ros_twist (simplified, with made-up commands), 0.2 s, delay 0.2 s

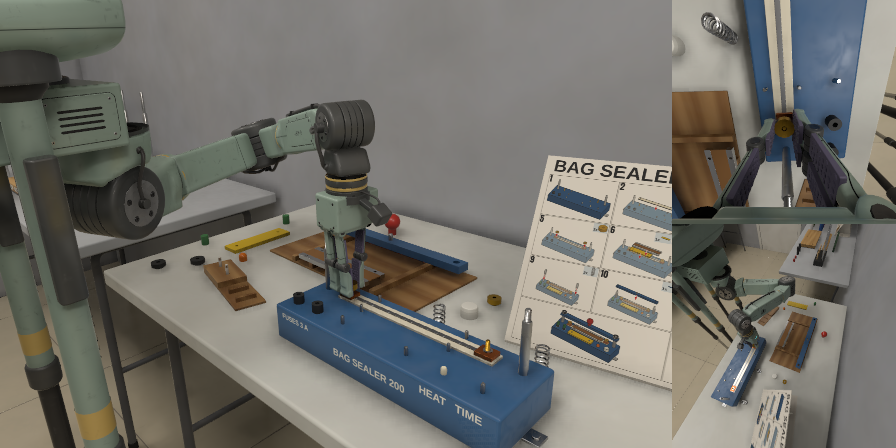R 486 -233 92, 0 0 -100, -100 6 0, 22. Base. Camera -53 -796 462, 64 70 -33, 73 -68 -4

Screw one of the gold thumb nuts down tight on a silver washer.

twist: {linear: {x: 0.000, y: 0.000, z: 0.000}, angular: {x: 0.00, y: 0.00, z: 0.00}}
gripper: {position: 0.037}
cmd_vel: {linear: {x: 0.000, y: 0.000}, angular: {z: 0.00}}
